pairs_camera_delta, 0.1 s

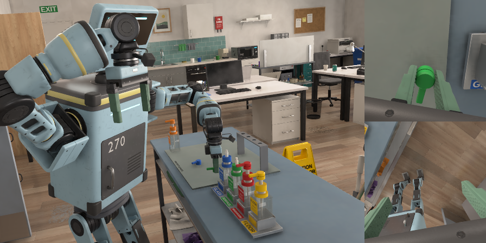R -128 -24 847, 9 96 25, -48 26 -83, 110. L 155 217 1510, 8 96 25, 2 25 -97, 27. Base. Camera 1515, -9 -96 -25

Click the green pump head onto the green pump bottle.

R: position x=+0 y=+0 z=+0 | L: position x=+38 y=-28 z=-18 rotation rx=+0.2 ry=-2.1 rz=-0.3 grip=-27 | base forward=+0 left=+0 turn_left=+0.0
